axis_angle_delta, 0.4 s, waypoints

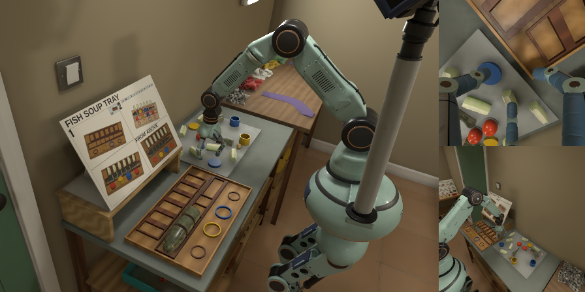R 499 32 101, 0 0 -100, 94 34 0, 69, tips 0 -43 146, 37 21 146, -36 21 146. Base. Camera 90 1057 885, 27 -78 -56, -91 -40 11

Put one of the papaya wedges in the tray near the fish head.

position: 15.0 -3.9 -3.7; rotation: -0.07 -0.13 0.99 4.6; gripper: 6.9; thumb: 0.0 0.0 0.0; index: 0.0 0.0 0.0; middle: 0.0 0.0 0.0
